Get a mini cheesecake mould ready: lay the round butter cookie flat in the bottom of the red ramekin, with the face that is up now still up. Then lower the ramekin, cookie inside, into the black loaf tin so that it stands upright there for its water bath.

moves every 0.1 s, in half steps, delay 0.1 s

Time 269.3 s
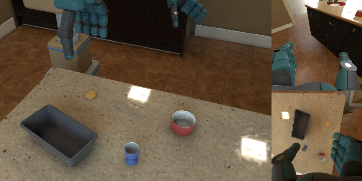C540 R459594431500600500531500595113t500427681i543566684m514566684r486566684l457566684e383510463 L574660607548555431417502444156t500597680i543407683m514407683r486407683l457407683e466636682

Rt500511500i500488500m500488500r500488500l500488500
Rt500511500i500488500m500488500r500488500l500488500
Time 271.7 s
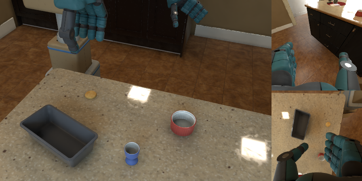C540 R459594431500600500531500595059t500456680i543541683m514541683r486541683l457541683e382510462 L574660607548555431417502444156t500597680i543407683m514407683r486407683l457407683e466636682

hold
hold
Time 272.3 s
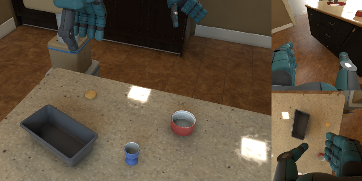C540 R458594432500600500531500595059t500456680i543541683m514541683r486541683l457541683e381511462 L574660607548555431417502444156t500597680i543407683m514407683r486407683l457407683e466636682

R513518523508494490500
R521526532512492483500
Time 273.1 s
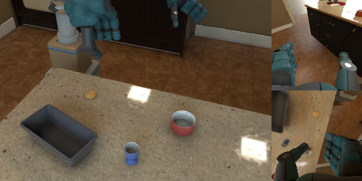C540 R473607446527594520515476596059t500456680i543541683m514541683r486541683l457541683e378520457 L574660607548555431417502444156t500597680i543407683m514407683r486407683l457407683e466636682

R555518563522500452500e483544482
R554512556520506451500e483542486
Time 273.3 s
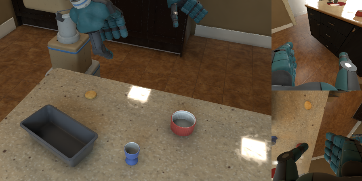C540 R480610453541587528509466594059t500456680i543541683m514541683r486541683l457541683e376527454 L574660607547555431417502444156t500597680i543407683m514407683r486407683l457407683e466636682

R549504546517514450500e478556486
R543498535516520453500e467568485
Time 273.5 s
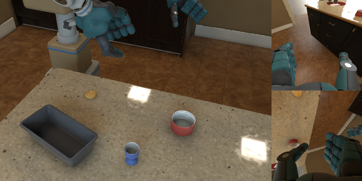C540 R487612459556576533504458591059t500456680i543541683m514541683r486541683l457541683e374530453 L574660606548555431417502444156t500597680i543407683m514407683r486407683l457407683e466636682

R533498520513526457500e466572487
R522500505510532460500e465574490 L498498501
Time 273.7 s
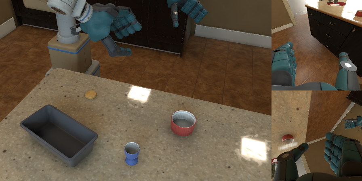C540 R493613463570564533502452588059t500456680i543541683m514541683r486541683l457541683e371536451 L574660607548555431417502444156t500597680i543407683m514407683r486407683l457407683e466636682

R509506491509538467500e461574496
R496512482506542475500
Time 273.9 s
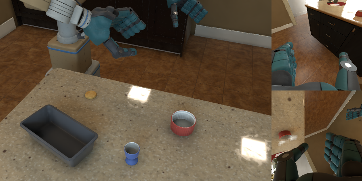C540 R497613463581551527505448585059t500456680i543541683m514541683r486541683l457541683e367544450 L574660606547555431417502444156t500597680i543407683m514407683r486407683l457407683e466636682

R482524475504544485500
R470532472504544494500
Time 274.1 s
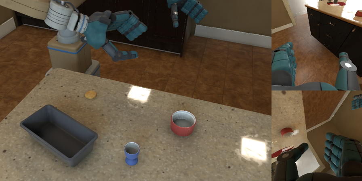C540 R498615461589543515513445582059t500456680i543541683m514541683r486541683l457541683e363552450 L574660606547555431417502444156t500597680i543407683m514407683r486407683l457407683e466636681

R454544473503544503500
R441554477502542510500
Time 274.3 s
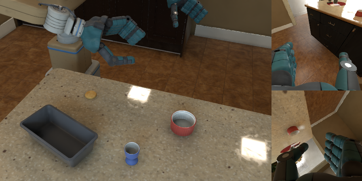C540 R496619457592540501524443579059t500456680i543541683m514541683r486541683l457541683e359559451 L574660606547555431417502444156t500597680i543407683m514407683r486407683l457407683e466636681

R432562485501538517500
R425566495502534523500
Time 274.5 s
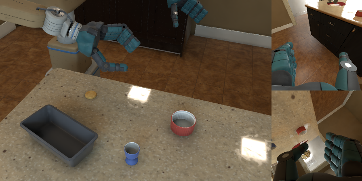C540 R490626454589543487538443573059t500456680i543541683m514541683r486541683l457541683e355565452 L574660606547555431417502444156t500597680i543407683m514407683r486407683l457407683e466636681

R422564503504530527500
R422562512504524529500
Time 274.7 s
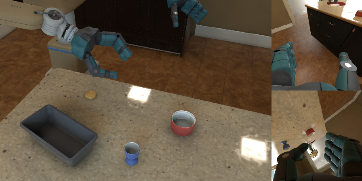C540 R482634453583550476551446567059t500456680i543541683m514541683r486541683l457541683e351572455 L574660606547555431417502444156t500597680i543407683m514407683r486407683l457407683e466636681

R422558518507520530500
R425550523507516530500
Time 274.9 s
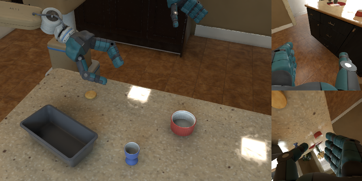C540 R474641453575558469563451560059t500456680i543541683m514541683r486541683l457541683e347577457 L574660606547555431417502444156t500597680i543407683m514407683r486407683l457407683e466636681

R431542527506512528500
R442536527506508523500
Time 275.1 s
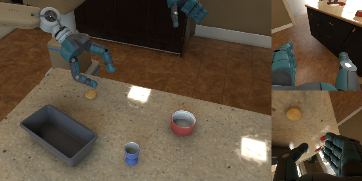C540 R466648456567566466571456555059t500456680i543541683m514541683r486541683l457541683e344580459 L574660606548555431417502444156t500597680i543407683m514407683r486407683l457407683e466636681

R450528525507506519500
R460520523506504517500
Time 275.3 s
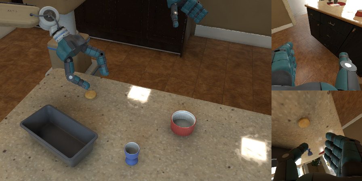C540 R459652458559573465577462552059t500456680i543541683m514541683r486541683l457541683e342583462 L574660606548555431417502444156t500597680i543407683m514407683r486407683l457407683e466636681

R473512517504502514500
R484504509
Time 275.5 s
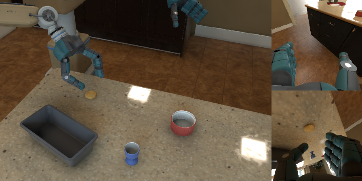C540 R455655461554577466580466550059t500456680i543541683m514541683r486541683l457541683e341584463 L574660606548555431417502444156t500597680i543407683m514407683r486407683l457407683e466636681

R493498503
hold
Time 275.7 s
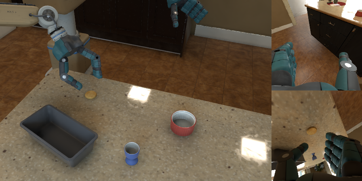C540 R453656462552579467581467549059t500456680i543541683m514541683r486541683l457541683e341585463 L574660606548555431417502444156t500597680i543407683m514407683r486407683l457407683e466636681

hold
hold
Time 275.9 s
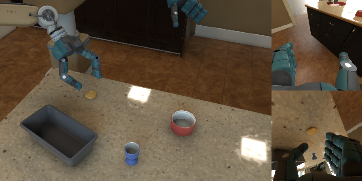C540 R453656462552579467581467549059t500456680i543541683m514541683r486541683l457541683e341584463 L574660606548555431417502444156t500597680i543407683m514407683r486407683l457407683e466636681

hold
R500496500
R502496499
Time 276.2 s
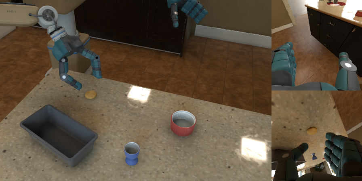C540 R453656462552579467581467549059t500456680i543541683m514541683r486541683l457541683e341584463 L574660606548555431417502444156t500597680i543407683m514407683r486407683l457407683e466636681

R500496500
hold
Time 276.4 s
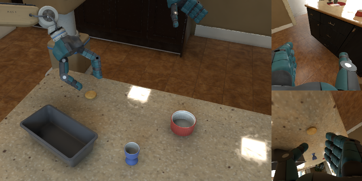C540 R454656461552579467581467549059t500456680i543541683m514541683r486541683l457541683e341585463 L574660606548555431417502444156t500597680i543407683m514407683r486407683l457407683e466636681

hold
R503510497t500504500i500496500m500496500r500496500l500496500
R508526490498500501500t500505500i500491500m500491500r500491500l500491500
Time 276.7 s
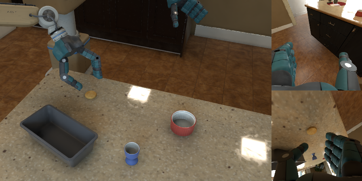C540 R453656461552579467581467549059t500456680i543541683m514541683r486541683l457541683e341585463 L574660606548555431417502444156t500597680i543407683m514407683r486407683l457407683e466636681

R509540487t500505500i500495500m500495500r500495500l500495500
R508544490t500505500i500495500m500495500r500495500l500495500
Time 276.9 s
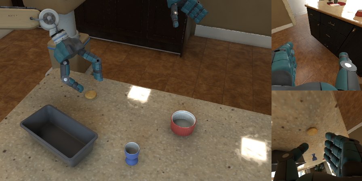C540 R455660460552579466581468549055t500457680i543538683m514538683r486538683l457538683e340593467 L574660606547555431417502444156t500597680i543407683m514407683r486407683l457407683e466636681

R506538495500500500500t500505500i500496500m500496500r500496500l500496500
R502528499t500505500
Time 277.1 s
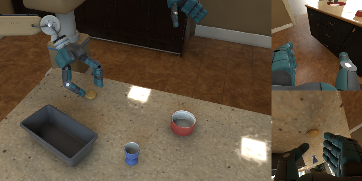C540 R456665459551579466581468549049t500460681i543535683m514535683r486535683l457535683e339603473 L574660606548555431417502444156t500597680i543407683m514407683r486407683l457407683e466636681

R498522501t500503499i500499500m500499500r500499500l500499500
R497518503t500509498i500497500m500497500r500497500l500497500
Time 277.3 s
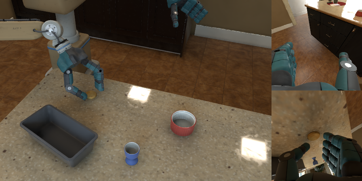C540 R456668458551579466581468549044t500462681i543532683m514532683r486532683l457532683e339609477 L574660606548555431417502444156t500597680i543407683m514407683r486407683l457407683e466636681

Rt500502499i500500501m500500501r500500501l500500501
Rt500506499i500498500m500498500r500498500l500498500
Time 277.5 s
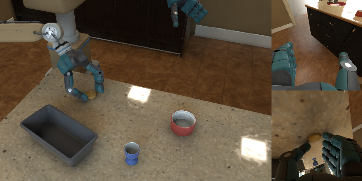C540 R456670458551579466581469550041t500465680i543532683m514532683r486532683l457532683e339612480 L574660607548555431417502444156t500597680i543407683m514407683r486407683l457407683e466636681

R498504501t500498501i500501500m500501500r500501500l500501500
Rm500501500r500501500l500501500
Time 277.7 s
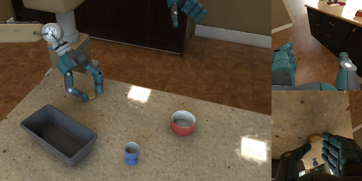C540 R456670459552579466581468550037t500467679i543530684m514530684r486530684l457530684e339612480 L574660607548555431417502444156t500597680i543407683m514407683r486407683l457407683e466636681

R497504499502502499500t500500501i500498500m500498500r500498500l500498500
R494504501507512497500t500505501i500492500m500492500r500492500l500492500
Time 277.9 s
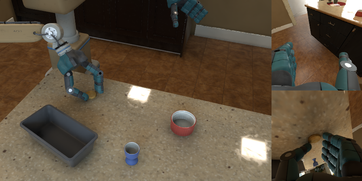C540 R456670459552579467581468550037t500468679i543531683m514531683r486531683l457531683e339612480 L574660606548555431417502444156t500597680i543407683m514407683r486407683l457407683e467636681

R492504502514522492500t500509501i500488500m500488500r500488500l500488500
R493504503514520492500t500509501
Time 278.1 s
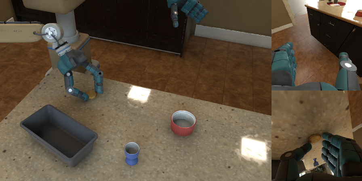C540 R456670459551579466582467547033t500469679i543529683m514529683r486529683l457529683e339612480 L574660607548555431417502444156t500597680i543407683m514407683r486407683l457407683e467636681

R493504503510514493500t500500501i500499500m500499500r500499500l500499500
R493504499507510497500t500504499i500498499m500498499r500498499l500498499
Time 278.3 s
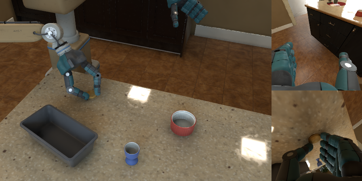C540 R456671459552579466584462538021t500475680i543522684m514522684r486522684l457522684e339612480 L574660606548555431417502444156t500597680i543407683m514407683r486407683l457407683e467636681

R493504499505508497500t500504498i500498499m500498499r500498499l500498499
R494504501505508497500
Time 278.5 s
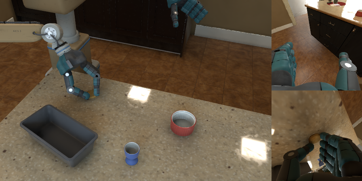C540 R456671459552579467585459534019t500477679i543522683m514522683r486522683l457522683e338611480 L574660607548555431417502444156t500597680i543407683m514407683r486407683l457407683e466636681

R496502502505508496500
R505502502504504498500t500502500
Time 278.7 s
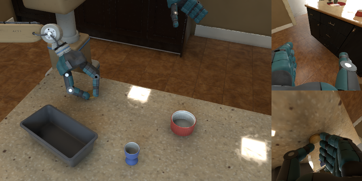C540 R455671459551579467585458531016t500479678i543521683m514521683r486521683l457521683e338611480 L574660606548555431417502444156t500597680i543407683m514407683r486407683l457407683e466636681

R520502506502500499500
R542502509500494500500
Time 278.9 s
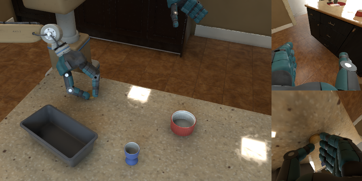C540 R456671459552579467585457529015t500479678i543521683m514521683r486521683l457521683e339612481 L574660607548555431417502444156t500597680i543407683m514407683r486407683l457407683e466636681

R558502511500490500500
R571502511502488499500
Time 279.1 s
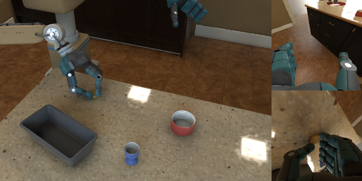C540 R460671460552579468585457531015t500479678i543521683m514521683r486521683l457521683e342617482 L574660607548555431417502444156t500597680i543407683m514407683r486407683l457407683e467636681

R576502511502488499500
R577502513500488500500
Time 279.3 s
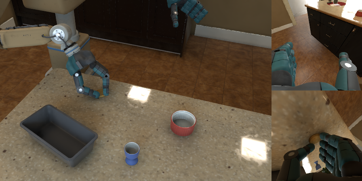C540 R467671461554579470583457535015t500480678i543521683m514521683r486521683l457521683e349623484 L574660607548555431417502444156t500597680i543407683m514407683r486407683l457407683e467636681

R577502515500488500500
R577502515499488498500
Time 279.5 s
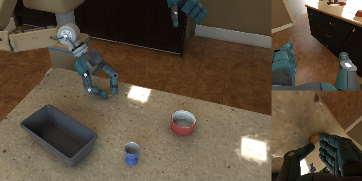C540 R475671462555579473582457539015t500480678i543521683m514521683r486521683l457521683e357630486 L574660606548555431417502444156t500597680i543407683m514407683r486407683l457407683e467636681

R577504513501488497500
R571504511502488499500
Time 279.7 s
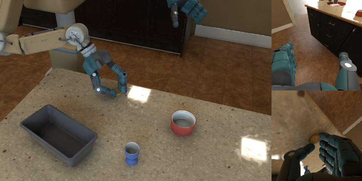C540 R484671464556579475580457543015t500480678i543521683m514521683r486521683l457521683e366635489 L574660607548555431417502444156t500597680i543407683m514407683r486407683l457407683e466636681

R562504511500490500500
R548504509499492498500
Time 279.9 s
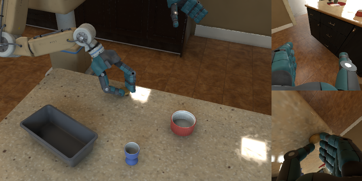C540 R492671465557579478578457546015t500480678i543521683m514521683r486521683l457521683e374638490 L574660607548555431417502444156t500597680i543407683m514407683r486407683l457407683e466636681

R531504506
R514504502502498499500
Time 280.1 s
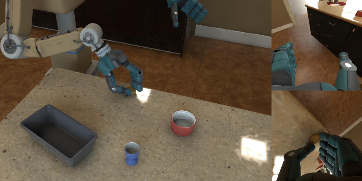C540 R497671467558579480576457549015t500480678i543521683m514521683r486521683l457521683e379640492 L574660607548555431417502444156t500597680i543407683m514407683r486407683l457407683e466636681

hold
hold
